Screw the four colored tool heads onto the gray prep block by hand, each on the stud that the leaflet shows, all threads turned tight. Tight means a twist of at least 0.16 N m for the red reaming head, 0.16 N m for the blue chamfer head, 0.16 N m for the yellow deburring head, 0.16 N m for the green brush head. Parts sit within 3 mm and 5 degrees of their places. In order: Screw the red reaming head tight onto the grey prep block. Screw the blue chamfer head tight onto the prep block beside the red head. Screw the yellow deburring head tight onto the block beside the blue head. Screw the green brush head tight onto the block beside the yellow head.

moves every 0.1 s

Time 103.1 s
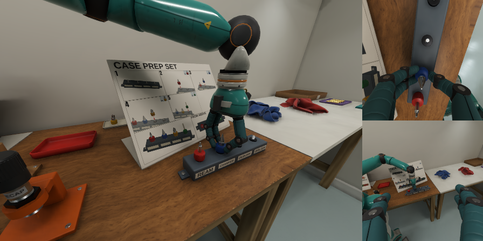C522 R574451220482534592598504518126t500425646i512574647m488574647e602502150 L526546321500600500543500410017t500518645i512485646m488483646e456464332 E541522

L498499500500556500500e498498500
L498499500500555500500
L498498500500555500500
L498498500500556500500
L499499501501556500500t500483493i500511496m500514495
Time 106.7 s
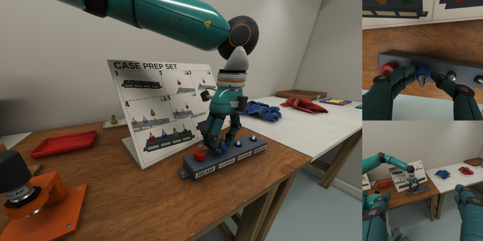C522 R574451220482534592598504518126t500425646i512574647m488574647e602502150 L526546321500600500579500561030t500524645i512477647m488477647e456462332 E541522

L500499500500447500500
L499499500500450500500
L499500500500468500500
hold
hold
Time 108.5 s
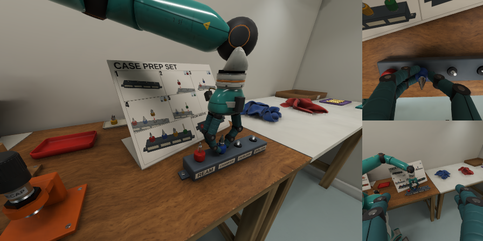C522 R574452220482534592598504518126t500425646i512574647m488574647e602503150 L526546322500600500596500527015t500517645i512488646m488483647e456463332 E541522

L500499499500553500500
L500499498500553500500
L500499498500553500500i500520490
L499499498500551500500
L499499499500539500500
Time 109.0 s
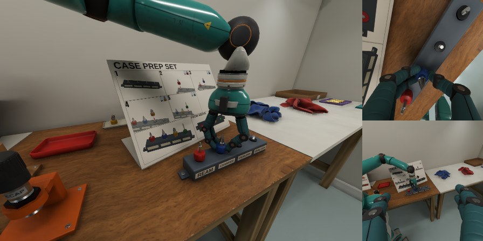C522 R574451220482534592598504518126t500425646i512574647m488574647e602502150 L526546321500600500577500436015t500517645i512488646m488483647e456464332 E541522

L499499499500526500500
L499499500500520500500e501496500
L499499500500518500500
L498499499500513500500
L498499499500509500500
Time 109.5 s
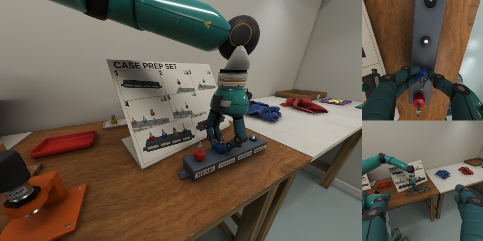C522 R574451220482534592598504518126t500425646i512574647m488574647e602502150 L526546321500600500548500412014t500517645i512488646m488483647e456463332 E541522

L500500500500499500500
hold
hold
hold
hold
L499499500500502500500
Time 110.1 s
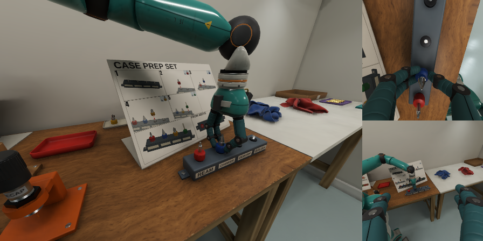C522 R574451220482534592598504518126t500425646i512574647m488574647e602502150 L526546321500600500549500413015t500517645i512488645m488483647e456463332 E541522

L499500500500506500500
L500500500500511500500
L499499500500516500500i500520491m500527487
L500500500500499500500
hold
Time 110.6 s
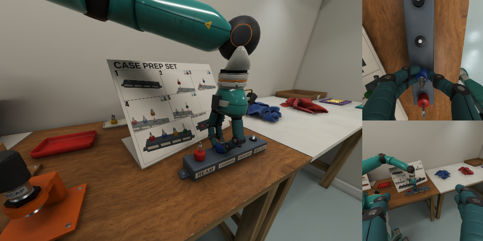C522 R574451220482534592598504518126t500425646i512574647m488574647e602502150 L526546321500600500539500408014t500517645i512488645m488483647e456464332 E541522

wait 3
L500499500t500472485i500517492m500525488
Lt500487495i500508497m500512496
L500498500t500501500i500499500m500500501
L500495500t500502500i500498500m500499500
L499482500500498500500t500502500i500498500m500498500
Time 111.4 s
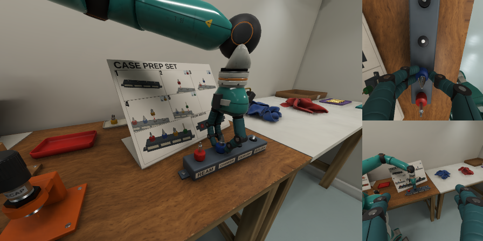C522 R574451220482534592598504518126t500425646i512574647m488574647e602502150 L526544321500600500542500409020t500520645i512485646m488481648e456463332 E541522

L499465500500495499500t500503500i500497500m500497499
L496451502502489497500t500509500i500488500m500491499
L493444506504482495500t500509500i500487500m500490499
L486443512508479491500m500493500e468466495
L480446518511479488500i500494500
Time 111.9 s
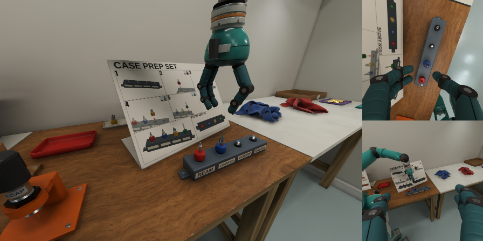C522 R574451220482534592598504518126t500425646i512574647m488574647e602502150 L522516325510599510566501425039t500529645i512473646m488472647e446449331 E541522

L475449523513479486500
L471454527513478484500
L469458530514477483500
L467460531514476483500
L465463532512474483500
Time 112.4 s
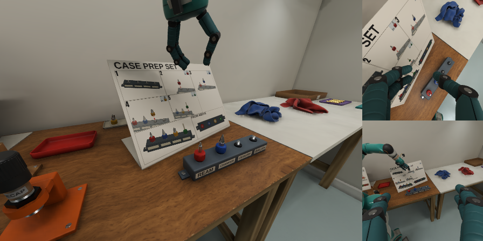C522 R574451220482534592598504518126t500425646i512574647m488574647e602503150 L506492341527586542591492459041t500530645i512471646m488471647e418441325 E541522

L463466533510472483500
L460470535507470483500
L458475535505469483500
L455482535501467482500
L452488535498466481500
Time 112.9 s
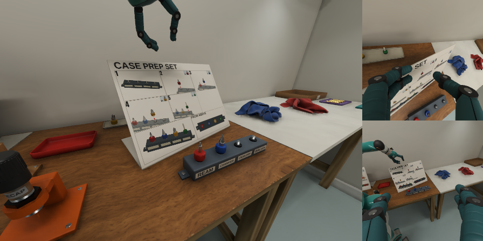C522 R574451220482534592598504518126t500425646i512574647m488574647e602502150 L483478361521573564592462513041t500530645i512471646m488471647e398442315 E541522

L450498533494465482500
L449508531491464482500
L449519527488463482500
L450526524486462482500
L452532521483461483500
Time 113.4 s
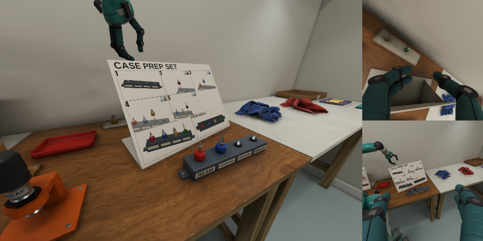C522 R574451220482534592598504518126t500425646i512574647m488574647e602502150 L455487376504582557545448573041t500530645i512471646m488471647e387445308 E541522

L454535518481460483500
L457538516481458483500
L460540514481457485500
L462542513481456486500
L464543512482455488500
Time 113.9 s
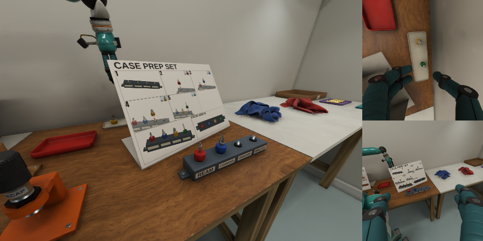C522 R574451220482534592598504518126t500425646i512574647m488574647e602502150 L432509383497597523462478590041t500530645i512471646m488471647e388447309 E541522

L465546510483454490500e514507514
L469547509485456493500e516508516
L478544507489462495500e516510516
L485542504493470497500
L493535502497479499500
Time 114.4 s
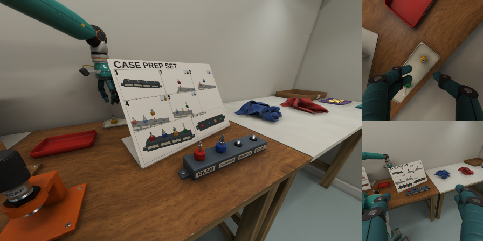C522 R574451220482534592598504518126t500425646i512574647m488574647e602502150 L419532386500600501411500546041t500530645i512471646m488471647e396452317 E541522

L497527501499487500500
L499515500500494500500
L500505500500498500500
hold
hold
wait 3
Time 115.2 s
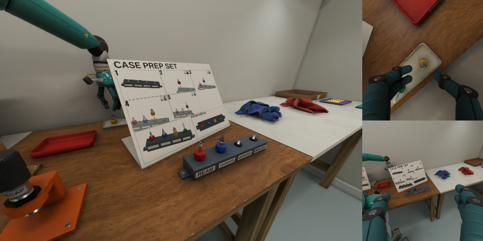C522 R574451220482534592598504518126t500425646i512574647m488574647e602502150 L419538386500600500407500538041t500530645i512471646m488471647e397454319 E541522

hold
hold
L499514499
L498527499
L497531500
L498526500
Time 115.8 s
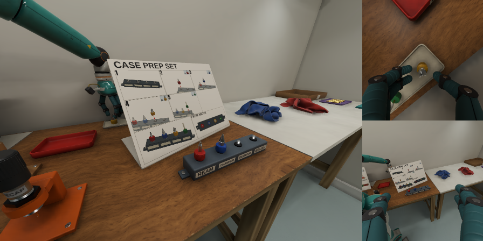C522 R574451220482534592598504518126t500425646i512574647m488574647e602502150 L418548386500600500407500538041t500530645i512471646m488471647e399457321 E541522

L500521499
L500516500
L500509500
hold
hold
hold
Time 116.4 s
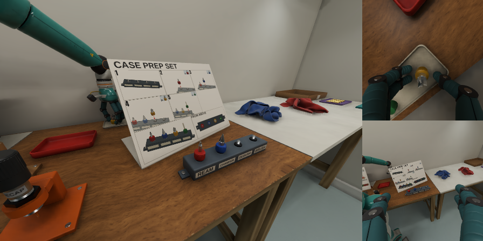C522 R574451220482534592598504518126t500425646i512574647m488574647e602502150 L418553386500600500408500538041t500530645i512471646m488471647e400460322 E541522

Lt500492500i500507501m500509500
Lt500488500i500511501m500512500
Lt500488500i500511500m500512500
Lt500495500i500506500m500506500
Lt500499500i500501500m500501500
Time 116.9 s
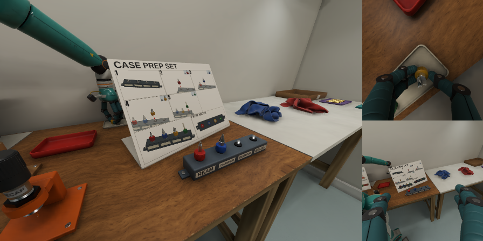C522 R574451220482534592598504518126t500425646i512574647m488574647e602502150 L418553386500600500408500538020t500519646i512481647m488482647e400460322 E541522

Lt500493497i500505498m500506497
Lt500486494i500511496m500512495
Lt500483493i500513495m500514495
L500490500t500483492i500513495m500513495
L500473500500501500500t500482492i500513495m500514495
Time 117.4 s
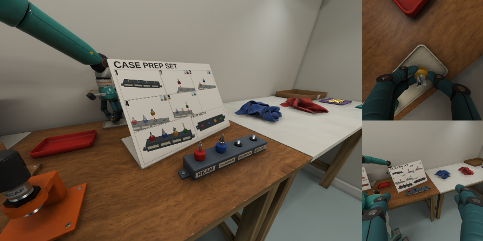C522 R574451220482534592598504518126t500425646i512574647m488574647e602502150 L418550386500600500408500538016t500517644i512483646m488483646e400459322 E541522

L502457500502501500500
L504446498504501501500
L510441496508503501500m500515494
L517442494512507502500
L524445492516510503500
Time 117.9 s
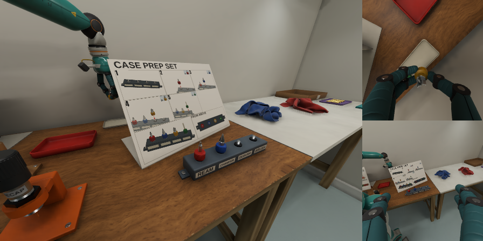C522 R574451220482534592598504518126t500425646i512574647m488574647e602502150 L424521384499599515411492545016t500517644i512483646m488484646e390449312 E541522

L530448491518512503500
L535451490519513502500
L538454489520512501500
L540457488519511500500
L542459486518510500500
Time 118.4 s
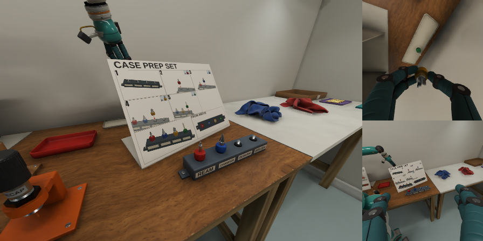C522 R574451220482534592598504518126t500425646i512574647m488574647e602502150 L444495379503587549423471556016t500517644i512483646m488484646e384446304 E541522

L545463485516509498500
L548466484514509496500
L549472482511509495500
L551477480508508494500
L553484478504507494500e520493515
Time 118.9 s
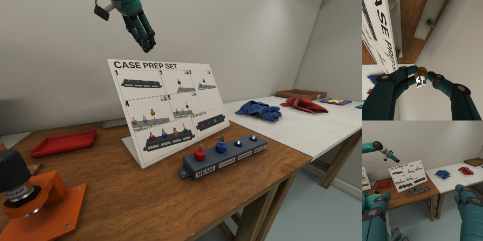C522 R574451220482534592598504518126t500425646i512574647m488574647e602502150 L471479370518574565429464561016t500517644i512483646m488484646e388444309 E541522

L553492476500507494500e524492518
L553499474496507494500e528493519
L552511473492506495500e533495521
L551516473489504496500e537496521
L549521473485501497500e541498521
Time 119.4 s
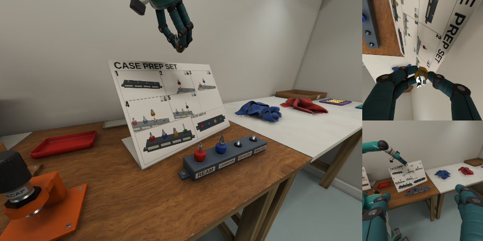C522 R574451220482534592598504518126t500425646i512574647m488574647e602502150 L500484355531579553432479571016t500517644i512483646m488484646e405441319 E541522

L547526473482498499500e546499520
L545527474481496501500e549501518
L544532474480494503500e553503516
L543536474479491505500
L541535475480489506500
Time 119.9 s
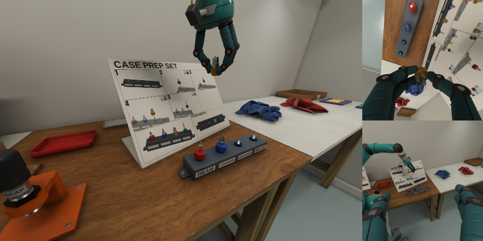C522 R574451220482534592598504518126t500425646i512574647m488574647e602502150 L524500340522595524424501565016t500517644i512483646m488484646e433442328 E541522

L538538477481487508500
L536543478484486510500
L532548480487485510500
L524548485490486508500
L514544492494488506500
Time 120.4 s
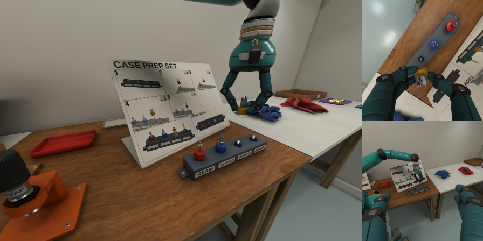C522 R574451220482534592598504518126t500425646i512574647m488574647e602502150 L540525329502600502410501543016t500517644i512483646m488484646e463454329 E541522

L506537497497491503500
L502530499499494501500
L500520500500497500500
L500509500
hold
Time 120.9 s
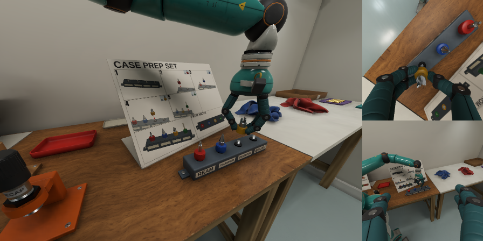C522 R574451220482534592598504518126t500425646i512574647m488574647e602502150 L541536329500600500406500535016t500517644i512483646m488484646e468461329 E541522

L500499500500500499500
hold
hold
hold
L500500500
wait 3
L500501500
L500503500
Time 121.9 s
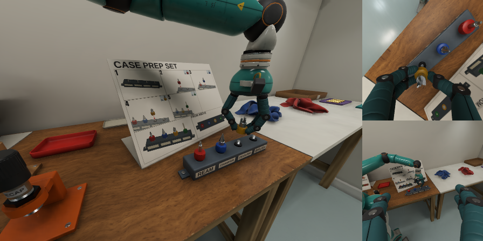C522 R574451220482534592598504518126t500425646i512574647m488574647e602502150 L541536329501600500406500535016t500517644i512483646m488484646e467461329 E541522

L500505499
L500505499
L500505500
L500505500
L499505500
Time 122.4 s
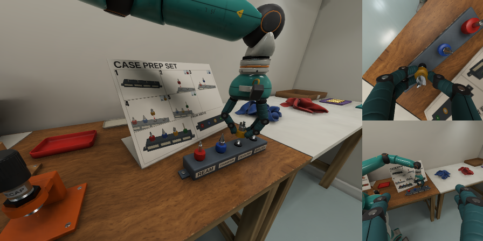C522 R574451220482534592598504518126t500425646i512574647m488574647e602502150 L541539328500600500406500535016t500517644i512483646m488484646e468463329 E541522

L499504499
L500504500
L500505500
L500506500
L500505500
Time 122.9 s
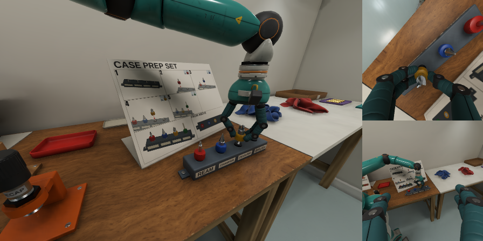C522 R574451220482534592598504518126t500425646i512574647m488574647e602502150 L540542328500600500406500535016t500517644i512483646m488484646e468464329 E541522

L500504500
L500504500
L500505500
L500505500
L500505500
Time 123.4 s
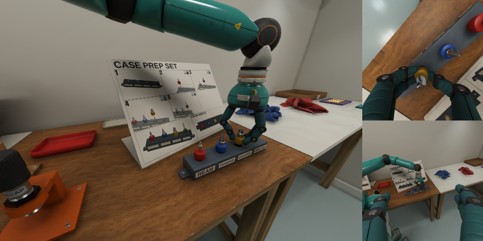C522 R574451220482534592598504518126t500425646i512574647m488574647e602502150 L540544328500600500406500535016t500517644i512484646m488484646e468465329 E541522

L500505500
L500504499
L500500500
hold
hold
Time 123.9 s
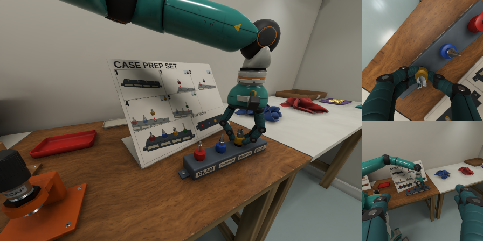C522 R574451220482534592598504518126t500425646i512574647m488574647e602502150 L540545328501600500406500535016t500517644i512484645m488484646e468466329 E541522

hold
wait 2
L500500500500523500500t500485494i500509498m500512496
L500501500500546501500t500487495i500507498m500510496
L500501500500555501500i500508498m500511496
L501501500500556500500t500485494i500510497m500513495
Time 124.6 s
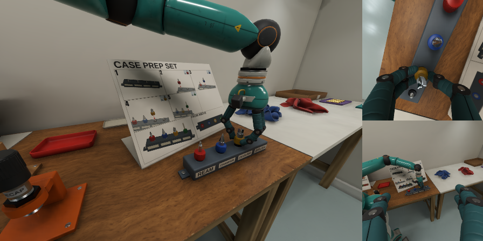C522 R574451220482534592598504518126t500425646i512574647m488574647e602502150 L540545329500600500438500578016t500517645i512484646m488483646e468467329 E541522

L501501500500556500500t500483492i500512496m500515494
L500501500501556500500t500482492
L500501500501556500500
L500501500500556500500
L500501500500556501500
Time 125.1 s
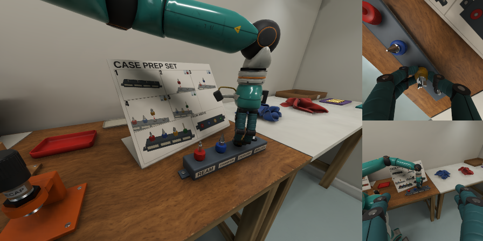C522 R574451220482534592598504518126t500425646i512574647m488574647e602502150 L541545329501600500536500593016t500517645i512484646m488484646e468468329 E541522

L500501499501556501500
L500501499501555500500
L500500499500556500500e500499500
L500500499500557500500
L500501499500556500500
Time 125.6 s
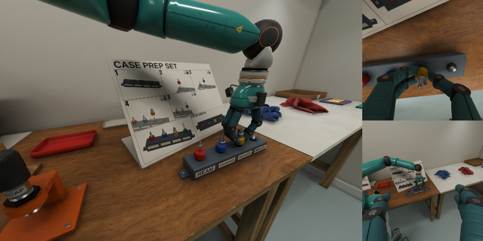C522 R574451220482534592598504518126t500425646i512574647m488574647e602502150 L541545329500600500599500517016t500517645i512484646m488484646e468469329 E541522

L500500499500555500500
L499500499500556500500
L499501499500557500500
L499501500501556500500t500484493i500509497m500513496
L499500500501556500500t500482492i500511496m500514495
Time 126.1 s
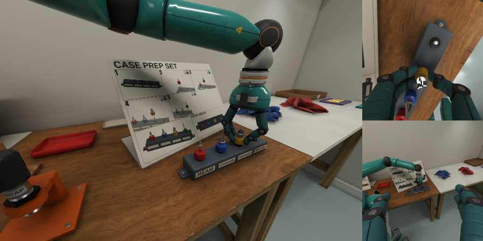C522 R574451220482534592598504518126t500425646i512574647m488574647e602502150 L541545328500600500565500424016t500517645i512484646m488484646e468470329 E541522

L499500500500556500500
L499501500500556500500
L499500500500556500500t500485494i500509497m500512496e500498500
L499500500500556500500t500487495i500507498m500510497
L499501501500556500500t500488495i500506498
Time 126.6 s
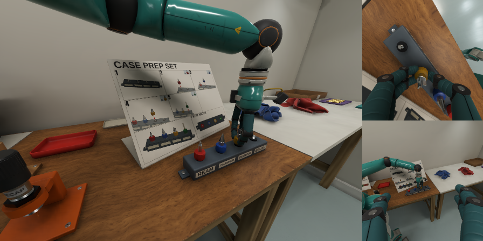C522 R574451220482534592598504518126t500425646i512574647m488574647e602502150 L541545328500600500467500405016t500517645i512484646m488484646e468470329 E541522

L499501501500556500500
L499501501501556501500i500507498
L500501501501556501500t500486494i500509497m500512496
L500501501500552500500t500484493i500510496m500513495
L500500501500533500500t500483492i500511496m500514494
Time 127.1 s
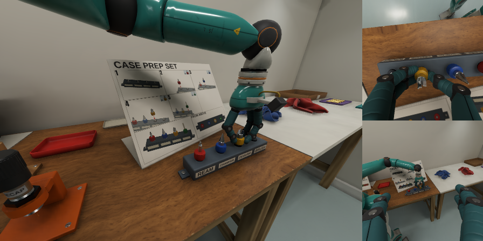C522 R574451220482534592598504518126t500425646i512574647m488574647e602502150 L540545328500600500402500478016t500517645i512484646m488484646e467471329 E541522

L500500500500512500500
Lt500486494i500509497m500512496
Lt500488496i500507498m500510497
Lt500491497i500505499m500508498
L501500500500498500500t500497499i500502499m500503499
L501501501500492500500t500501500i500499500m500499500
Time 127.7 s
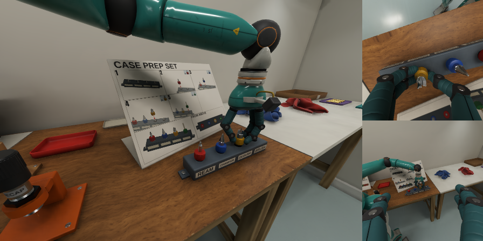C522 R574451220482534592598504518126t500425646i512574647m488574647e602502150 L540545328500600500401500488017t500518645i512483646m488483646e467471329 E541522

L500501500500474500500t500502500i500498500m500498500
L500501500500455500500t500502500i500497500m500497500
L500500500500447500500t500502500i500497500m500497500e501496500
L501500500499445500500
L501499500499444500500i500498500
